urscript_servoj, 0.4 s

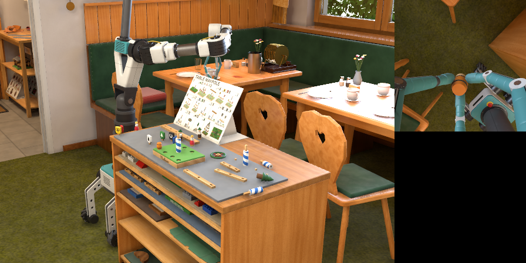R joints 112 57 -94 104 -81 95 38, 508 -227 933, 0 0 -100, -98 -17 0, 20, tips 0 -16 198, 13 8 199, -15 9 199. Torso joints 246. Base. Camera -1419 -2605 1628, 57 76 -32, 80 -60 0
servoj([1.9539, 0.9915, -1.6488, 1.8207, -1.4131, 1.6607, 0.6568])
rq_move(226)
set_thumb([0.000, -0.016, 0.198])
set_index([0.013, 0.008, 0.199])
set_middle([-0.015, 0.009, 0.199])
set_torso([0.246])
set_base([0.000, 0.000, 0.0000])

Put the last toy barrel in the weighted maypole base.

servoj([1.9537, 0.9922, -1.6488, 1.8204, -1.4132, 1.6605, 0.6557])
rq_move(248)
set_thumb([0.000, -0.005, 0.195])
set_index([-0.003, 0.001, 0.193])
set_middle([0.002, 0.000, 0.192])
set_base([-0.132, 0.010, -0.0179])
